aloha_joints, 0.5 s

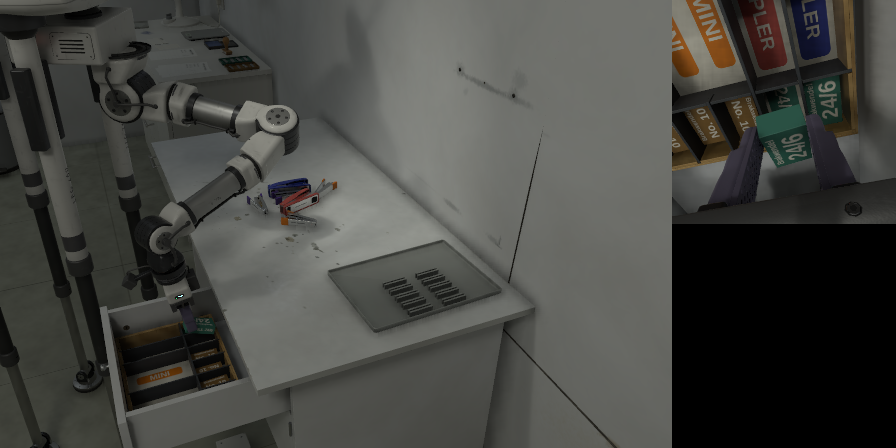R joints 3 84 115 124 113 83 20, 429 -314 92, 15 8 -99, -47 88 0, 36. Torso joints 607. Base. Camera 843 -1331 942, -8 86 -50, 100 9 0
[0.050, 1.459, 1.999, 2.158, 1.977, 1.442, 0.355, 0.33, 0.607, 0.000, 0.000, 0.000]

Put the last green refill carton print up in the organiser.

[0.059, 1.436, 2.020, 2.120, 1.978, 1.425, 0.367, 0.29, 0.607, 0.000, 0.000, 0.000]
